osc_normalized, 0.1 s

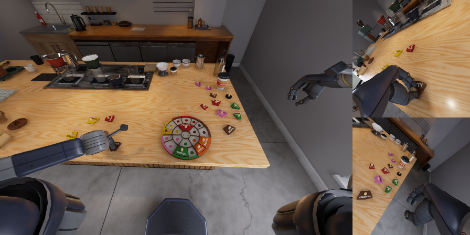R 484 -463 1221, 0 0 -100, 100 0 0, 20, tips 15 29 124, 24 64 125, 6 64 125, -10 40 66, -21 39 60. L 385 341 977, 0 0 -100, -74 -68 0, 6, tips 15 -35 125, 24 -56 125, 6 -56 125, -10 -41 65, -21 -39 59. Base. Camera 111 2 1531, 65 2 -76, 3 -100 0

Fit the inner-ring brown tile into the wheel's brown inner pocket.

[0.000, 0.000, 0.000, 0.000, 0.000, 0.000, 0.58, 0.000, 0.000, 0.000, 0.000, 0.000, 0.000, 0.000, 0.000, 0.000, 0.000, 0.000, 0.000, 0.000, 0.000, 0.000, 0.000, -0.001, 0.039, 0.000, 0.000, 0.000, 0.94, 0.000, 0.000, 0.000, 0.000, 0.000, 0.000, 0.000, 0.000, 0.000, 0.000, 0.000, 0.000, 0.000, 0.000, 0.000, 0.000, 0.000, 0.000]
